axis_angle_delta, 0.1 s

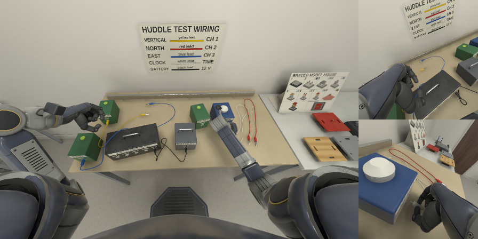R 499 -302 35, 30 3 -95, 7 -100 -1, 0, tips 19 36 106, 18 56 108, 6 45 62, -11 43 56, -22 42 51. L 372 299 308, 0 -35 -94, -100 0 0, 9, tips 18 -30 106, 18 -64 108, 6 -43 74, -10 -40 66, -22 -39 60. Base. Camera 104 0 700, 58 -1 -81, -2 -100 0

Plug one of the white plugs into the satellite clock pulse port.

right position: 0.1 0.0 -0.1; rotation: -0.84 -0.37 -0.41 0.4; gripper: 0.1; thumb: 0.2 0.8 -0.4; index: 0.2 -0.8 -0.5; middle: 0.0 0.0 0.0; ring: 0.0 0.0 0.0; little: 0.1 -0.1 0.0
left position: 0.1 0.0 0.0; index: 0.0 0.0 0.0; middle: 0.0 0.0 0.0; ring: 0.0 0.0 0.0; little: 0.0 0.0 -0.1
base: 0.0 0.0 0.0
